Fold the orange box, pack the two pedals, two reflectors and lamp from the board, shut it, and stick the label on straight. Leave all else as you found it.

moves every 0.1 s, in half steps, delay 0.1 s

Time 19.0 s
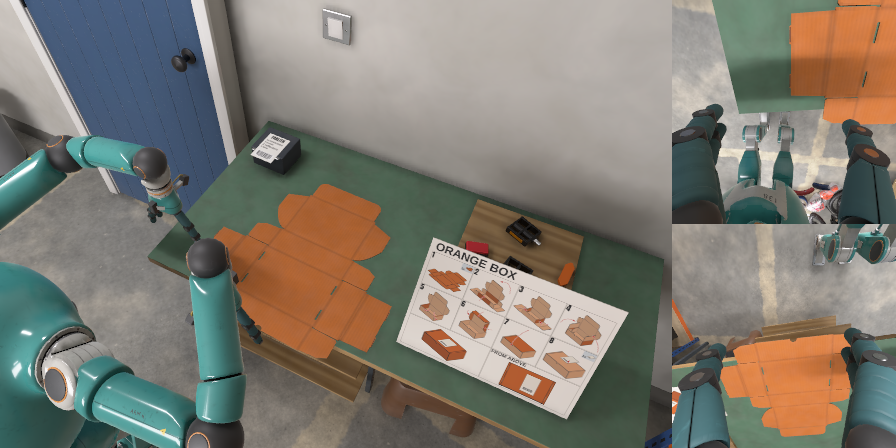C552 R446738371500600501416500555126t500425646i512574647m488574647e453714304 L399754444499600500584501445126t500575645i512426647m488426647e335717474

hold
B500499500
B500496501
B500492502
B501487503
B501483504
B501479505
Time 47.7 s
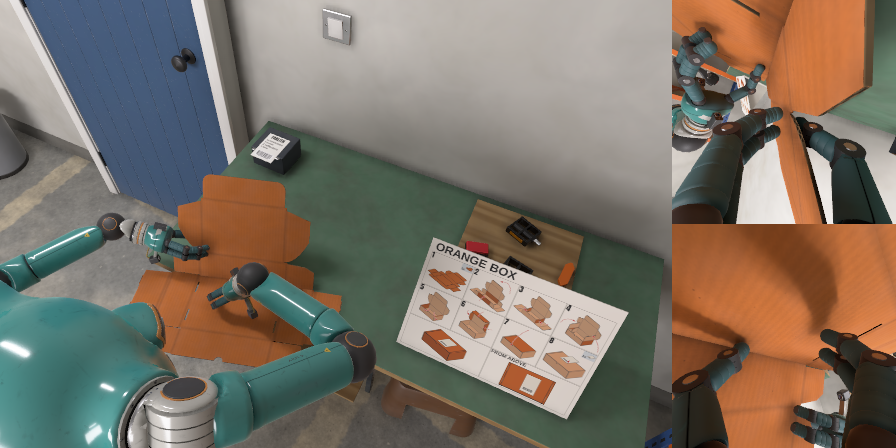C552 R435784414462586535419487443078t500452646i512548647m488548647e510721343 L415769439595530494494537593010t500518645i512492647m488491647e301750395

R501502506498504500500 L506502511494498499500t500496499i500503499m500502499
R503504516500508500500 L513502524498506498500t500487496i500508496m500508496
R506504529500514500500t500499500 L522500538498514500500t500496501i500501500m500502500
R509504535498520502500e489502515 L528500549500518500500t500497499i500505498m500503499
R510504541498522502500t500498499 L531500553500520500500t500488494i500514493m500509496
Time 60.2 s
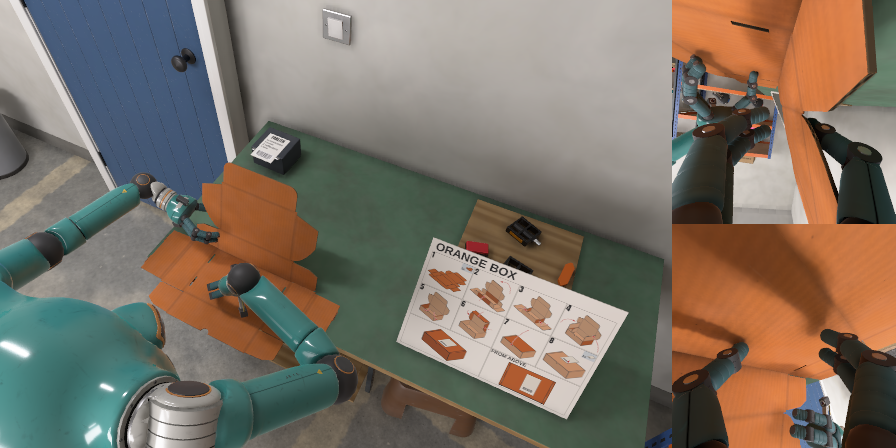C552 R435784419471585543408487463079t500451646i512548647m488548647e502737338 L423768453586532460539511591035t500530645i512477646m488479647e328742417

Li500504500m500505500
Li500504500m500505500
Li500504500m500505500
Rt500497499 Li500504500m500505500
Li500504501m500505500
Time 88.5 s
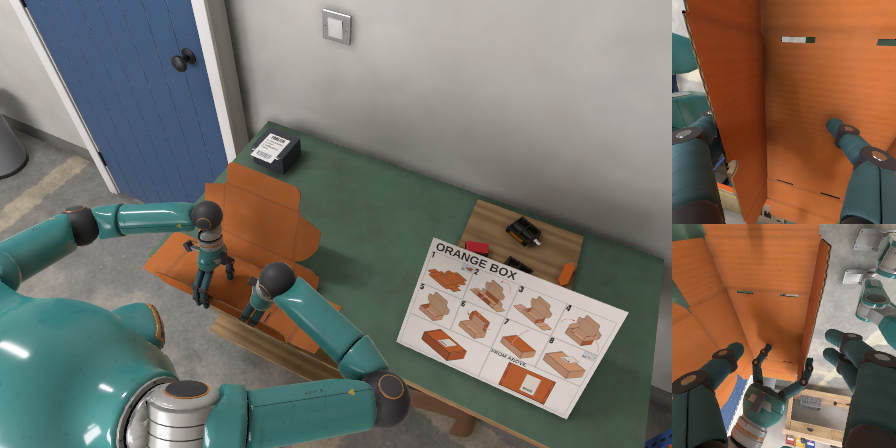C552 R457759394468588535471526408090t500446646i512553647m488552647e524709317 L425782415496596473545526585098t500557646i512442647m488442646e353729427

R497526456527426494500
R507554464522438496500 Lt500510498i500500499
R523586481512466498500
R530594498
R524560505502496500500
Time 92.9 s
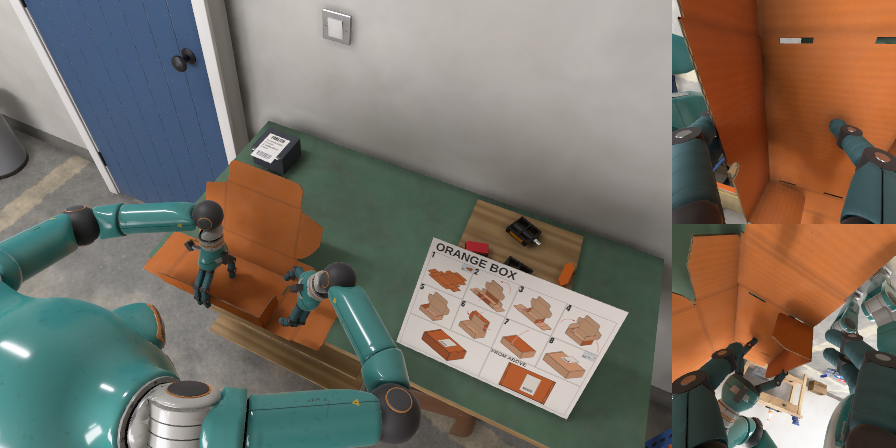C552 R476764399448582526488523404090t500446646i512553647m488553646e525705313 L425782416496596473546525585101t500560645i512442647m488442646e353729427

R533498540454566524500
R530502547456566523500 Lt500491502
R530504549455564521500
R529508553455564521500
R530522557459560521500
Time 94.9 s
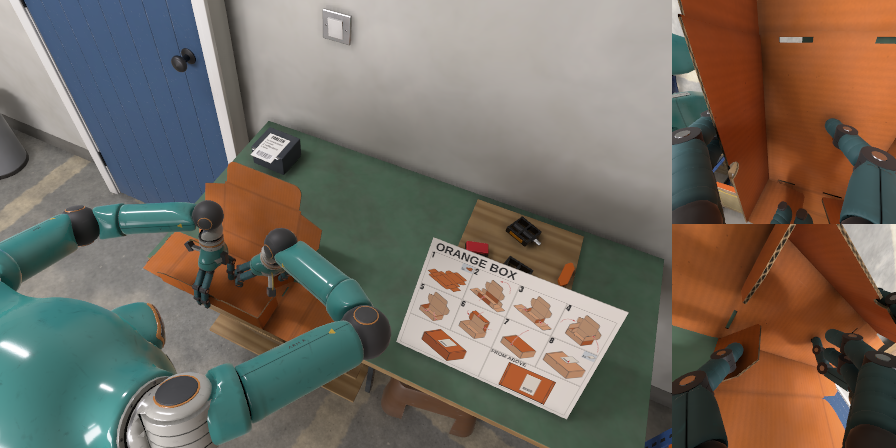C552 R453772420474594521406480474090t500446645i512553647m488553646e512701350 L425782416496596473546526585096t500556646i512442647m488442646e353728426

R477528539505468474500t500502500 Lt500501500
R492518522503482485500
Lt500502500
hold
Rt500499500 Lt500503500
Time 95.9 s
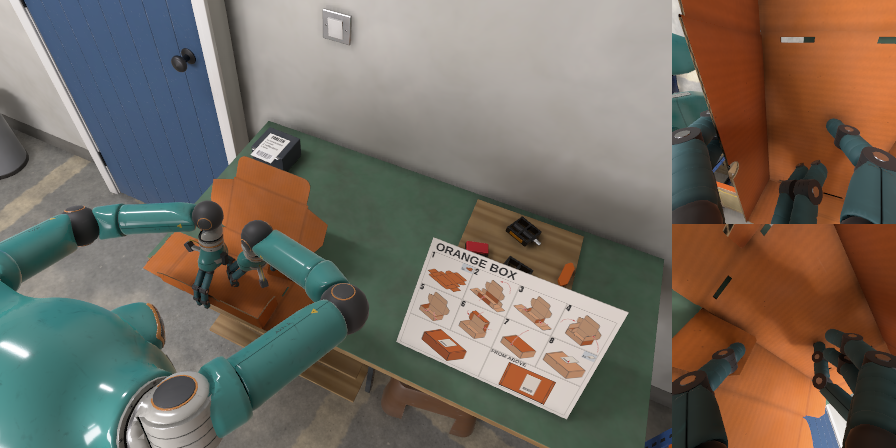C552 R450776425483596521409493460089t500447645i512553647m488553646e506702358 L425782415496596473546526585098t500557646i512442647m488442646e353729426

Rt500498500
Lt500505500
R505496495499504504500t500498500 Lt500505500
R517480474496522519500 Lt500506500
R534466456493536534500
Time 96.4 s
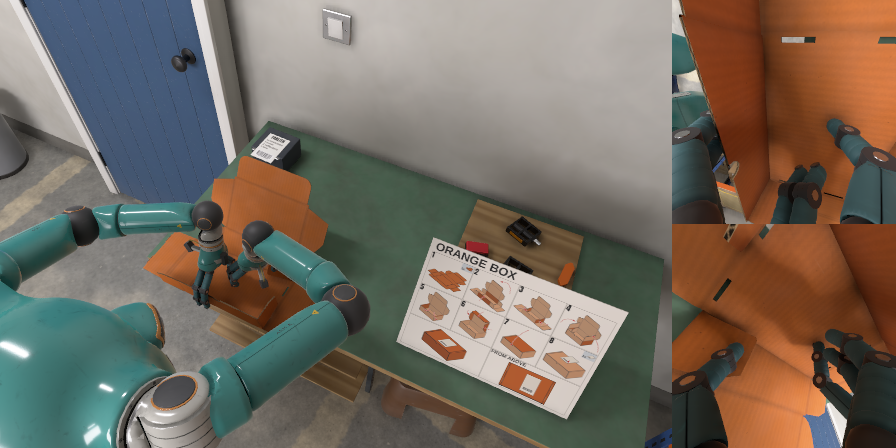C552 R451774422479596521407487467090t500445645i512553647m488553646e509701354 L425782415496596473546526585098t500557646i512442647m488442646e353729426

R556456454493534538500
R570452461497522537500t500501500 Lt500507499
R572450465507504533500
R566456464518486527500
R555470458528470519500 Lt500507499
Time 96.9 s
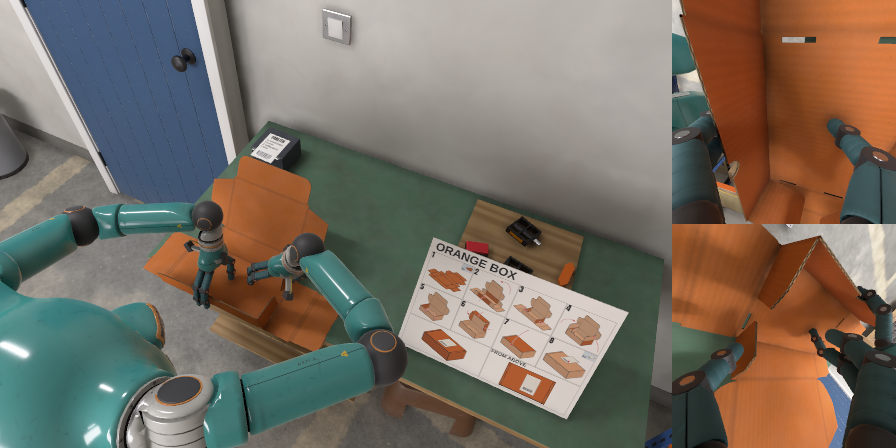C552 R467761411454584527412459477090t500446645i512553647m488553646e523699328 L425782415496596473546526585099t500558646i512442647m488442646e353729426

R546482454535460513500
R543488452539456512500 Lt500507499
R538490458535460509500
R522496477522476506500 Lt500508499
hold
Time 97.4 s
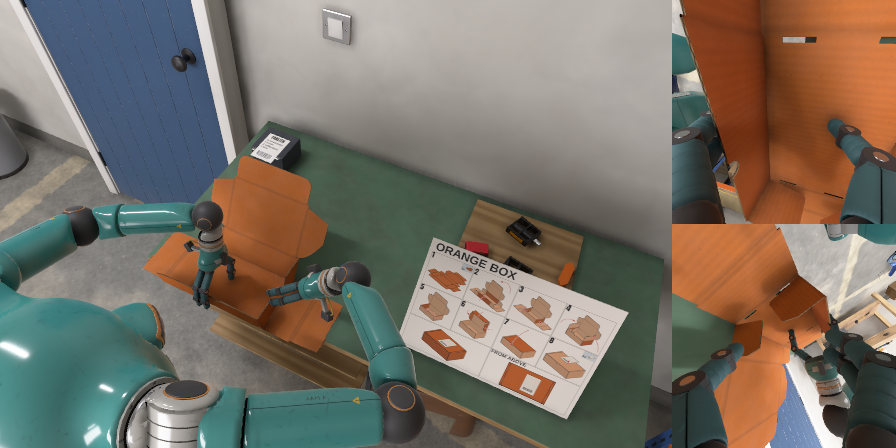C552 R477757400437571532429464439090t500446645i512553647m488553646e526701310 L425782415496596473546526585099t500558646i512442647m488442646e353729426

R500502502
hold
R508502498507492496500t500506500i500494500m500494500
R525504493530470488500t500512500i500488500m500488500 L498514500493500504500t500508499
R540506488551448479500i500488500m500488500 L498512502491500506500
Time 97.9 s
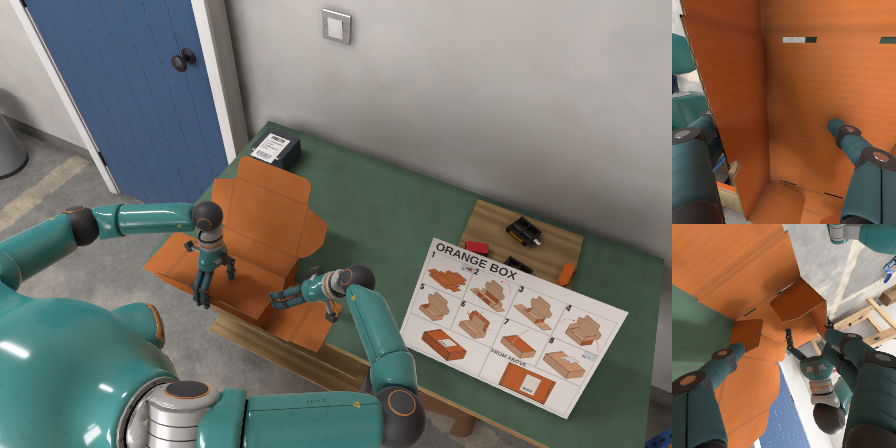C552 R479757400436570533435474429080t500451646i512548647m488548646e526702308 L425782415496596472546526585099t500558646i512442647m488442646e353729426

R548508484560440475500t500508500i500488500m500488500 L498512502489500506500
R548506484562438475500t500504500i500488500m500488500 L498512502489500506500t500508499
R548506484564438475500t500504500i500489500m500489500 Lt500509499i500501500
R546508485564438475500t500507500i500495500m500495500 L498512502491500506500
R542514477564440473500t500501500i500499500m500499500 L498512502489500506500
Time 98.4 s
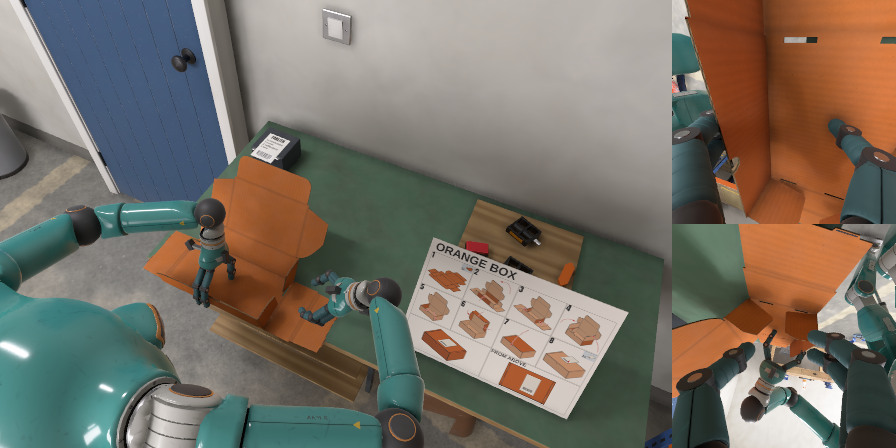C552 R491759395433566535484534407054t500461646i512532647m488532647e525707301 L425781415494595469545531584100t500559646i512442646m488442646e355728426

R534522467563440471500t500509499i500493499m500493499 L498512502489500506500
R520534449565442468500t500505500i500498500m500498500e494510450 L498512502489500506500
R508546437565444466500t500505500 L498512502489500506500
R502562430563448467500t500504500i500497500m500498500 L498514502489500504500
R500578439555456470500t500502500i500501500m500501500 L498514502489500504500
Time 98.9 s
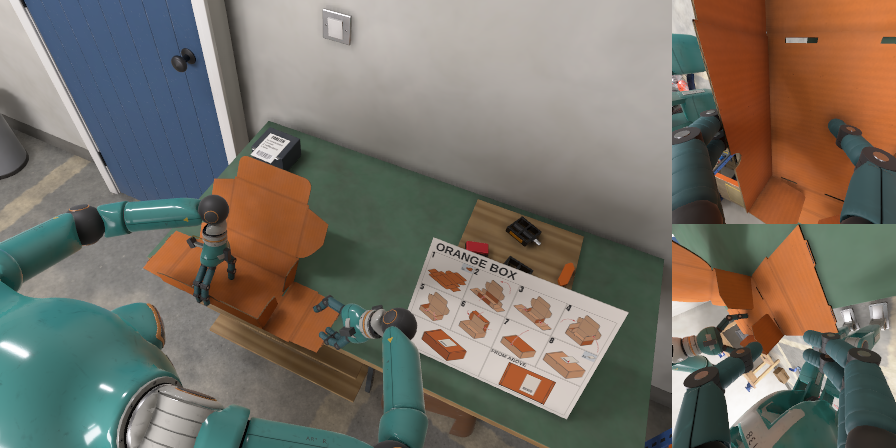C552 R496769380434565539542574448044t500468645i512529647m488529646e522711287 L425780416492593464545535582100t500559646i512442646m488442646e357727426

R497604464533472481500 L498514500489500506500
R490608492513488493500 L498514500
R478568511 Lt500508498
R467520519
R462500522500500498500
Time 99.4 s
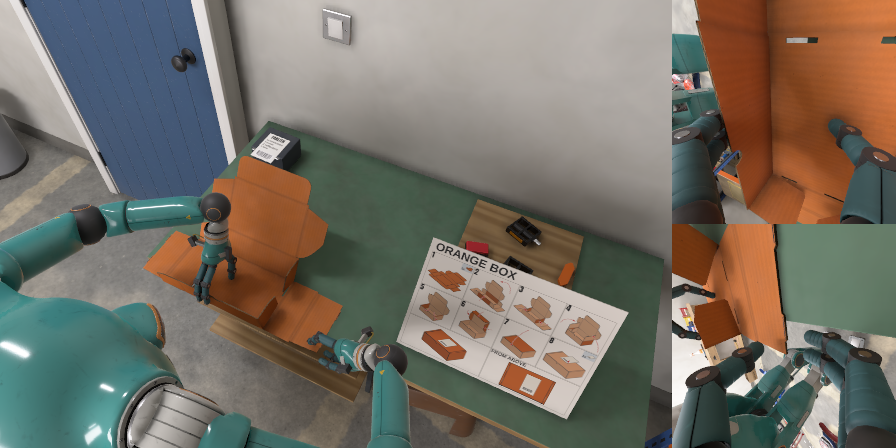C552 R492788377434564540554577466044t500469645i512530647m488530646e518723286 L426780416490592462544538581100t500559645i512442646m488442646e358727426

R465490519502502500500
R482460512506504509500
R495432505512506520500 Lt500508499
R497420507518510529500
R494422511523512534500
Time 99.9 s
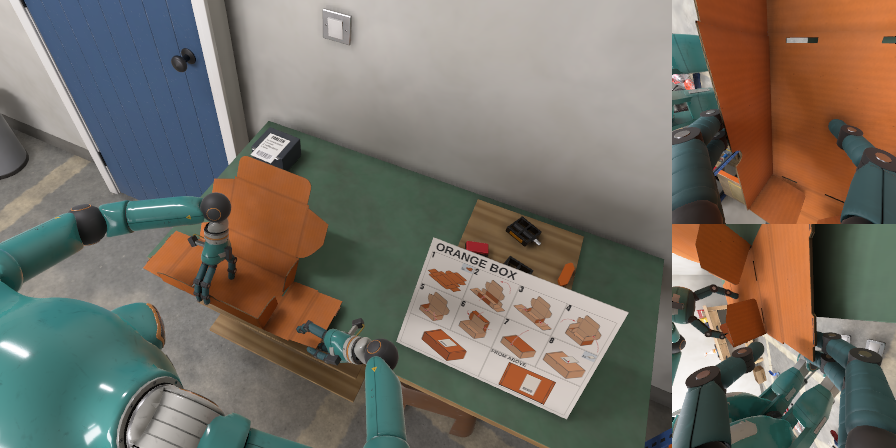C552 R487776380430552548543585471044t500469645i512530647m488531646e517723282 L426780416490592462544538581100t500559645i512442646m488442646e358727426

R489424517526512540500
R482426522529512541500
R473434530530508539500m500498500 Lt500508500i500501501
R463444538532504538500m500497500
R452460546530502539500
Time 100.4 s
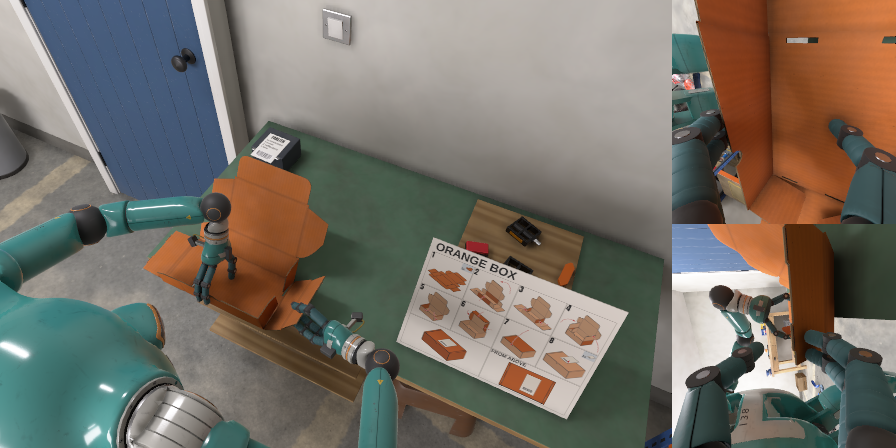C552 R480756387423511563508599494045t500469645i512530647m488532647e509735279 L426780416490592462544538581100t500559646i512442647m488442646e358727426

R449476549525500534500m500497500
R459490539517500523500m500497500 Li500501500
R469502527511500512500
R474508522506500507500m500499500
R479506519505500505500
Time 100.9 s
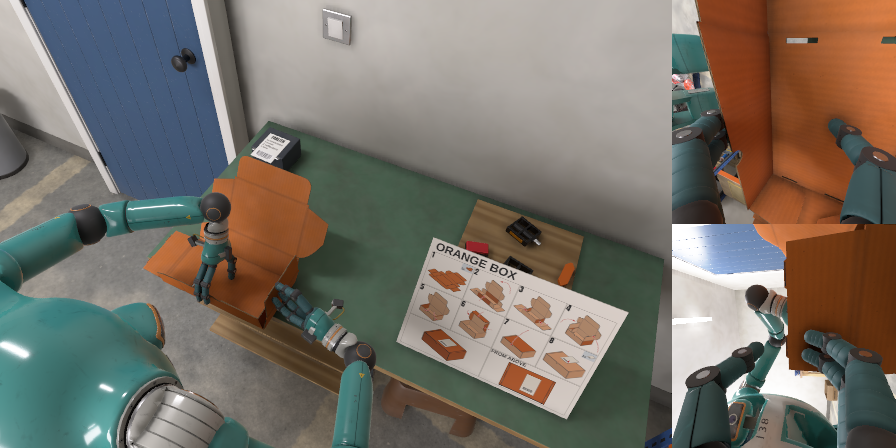C552 R470753396423486562489599509043t500469645i512530647m488527646e500748288 L426780416490592462544538581100t500559646i512442647m488442646e358727426

R490504512m500502500
hold
Rm500503500
Rm500503501 Lt500508498i500501499
Rm500504501
hold
R501502504
Rm500503500
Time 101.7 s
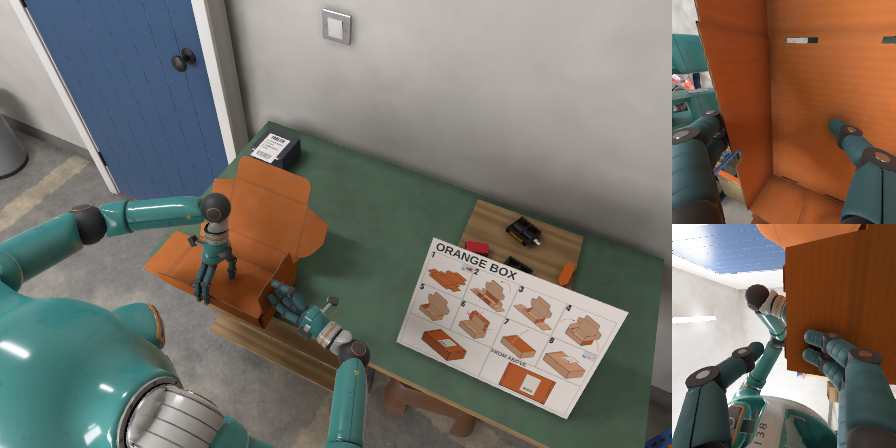C552 R469753397423485562488599510044t500469645i512530647m488529647e499750289 L426780416490592462544538581100t500559645i512442646m488442646e358727426

hold
R500502502m500503500 Li500500501
Rm500503501
Lt500504500i500504501m500502500
R501520506 Lt500494501i500507501m500506501
R504546511498500500500 L498514502t500481501i500516501m500515501
R505558513493500493500 L498514502t500470499i500523500m500523500
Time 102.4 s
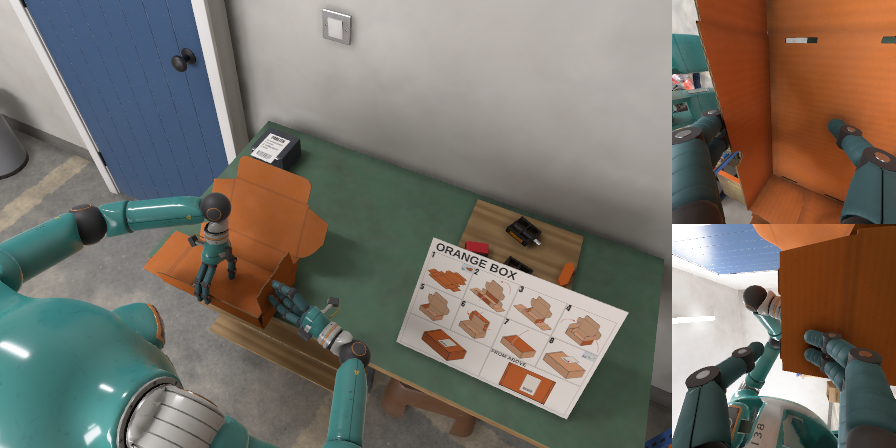C552 R469758399423485562488599510045t500469645i512530647m488531647e498751291 L426780416490592462544538581092t500556645i512447647m488447647e358727426

R502556508486500482500m500501500 L498512500t500471499i500521500m500520500
R500538502489500484500 L498506502t500483498i500515499m500515499
R498516500494500493500 Lt500514500i500492499m500492499
Rm500499500 Lt500526501i500480500m500480500
R500502500 L500502500498500500500
